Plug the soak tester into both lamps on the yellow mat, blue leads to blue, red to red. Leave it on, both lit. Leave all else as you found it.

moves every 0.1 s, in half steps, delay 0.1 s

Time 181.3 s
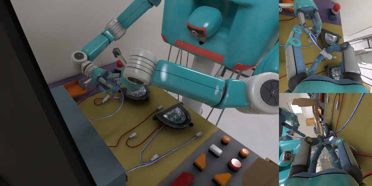C539 R482603379581527447527563573010t500484624i509500621m500508621r486500623e472572471 L494584368478564574515427567008t500510610i576500621m500489609r425500622e578560322

R533480483507532471500 L471486487515500550500e524540517
R531482485509532472500 L474486490513500548500e521536519
R527486486508530478500 L478488495511498545500e517528517
R523488487506526482500 L481490495507498538500e512522518
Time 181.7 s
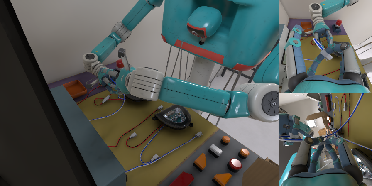C539 R488599376570516431555550567010t500484624i509500621m500508621r486500623e479577479 L488582365458544579540431560008t500510610i576500621m500489609r425500622e582568325

R518490490504520486500 L486492499506500529500e505516516
R513494494502512490500 L491494502504500520500
R506496498502506496500 L496496501
hold
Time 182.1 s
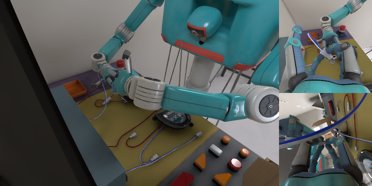C539 R491598374564512424565544562010t500484624i509500621m500508621r486500623e482579482 L485581365452535580551436558008t500510610i576500621m500489609r425500622e583570328

hold
hold
hold
hold
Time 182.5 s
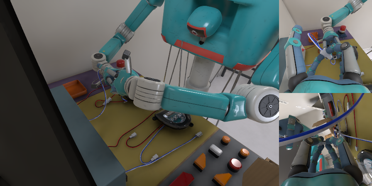C539 R490598374564512424565544562010t500484624i509500621m500508621r486500623e482579482 L485581365452535580550436558008t500510610i576500621m500489609r425500622e583570328

L503496503
hold
hold
hold
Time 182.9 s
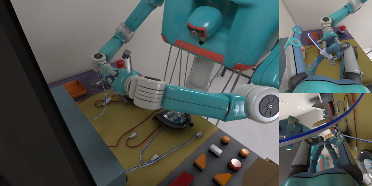C539 R490598374564513424565544562010t500484624i509500621m500508621r486500623e482579482 L485580365452535580550436558008t500510610i576500621m500489609r425500622e583570328

R503496500501504494500 L500504503504504505500
R503494500498510488500 L501512507506508511500
R501490502498516481500 L499518511510512515500
R501488502497522477500 L499522514512516518500
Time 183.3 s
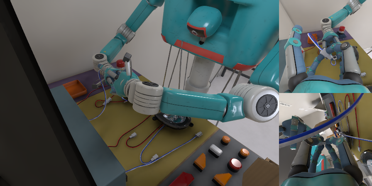C539 R490597374559507420572538557010t500484624i509500621m500508621r486500623e485581484 L485583366454528584558437552008t500510610i576500621m500489609r425500622e581571331

R503490500498522476500 L499524514514516520500
R503490500498520476500 L496520514511516520500
R503492500499518480500 L496512514510514518500
R506494501497516484500 L496504514509510514500
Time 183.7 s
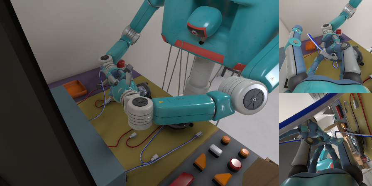C539 R490595373547497412586525545010t500484624i509500621m500508621r486500623e492584488 L484587369461514591572442539008t500510610i576500621m500489609r425500622e575568336

R506496501498512488500 L499500511506508511500
R503496500498508491500 L500498510503506507500
hold
hold
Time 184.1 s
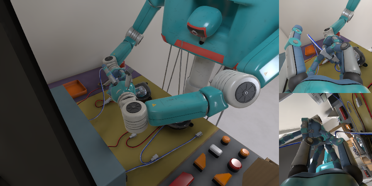C539 R491595373541493409590520539010t500484624i509500621m500508621r486500623e496586489 L484588371465509593576445534008t500510610i576500621m500489609r424500621e571566338

R503498500500500500500
hold
hold
hold
